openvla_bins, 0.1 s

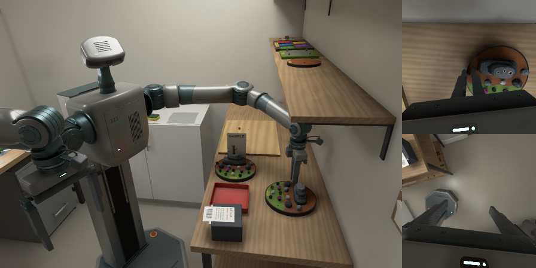R -303 217 642, 6 89 44, -55 40 -73, 128. L 421 202 1203, 6 89 44, -3 45 -89, 15. Base. Camera 780, -6 -90 -44

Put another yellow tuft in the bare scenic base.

128 128 128 128 128 128 255 128 130 129 128 128 128 24 128 128 128
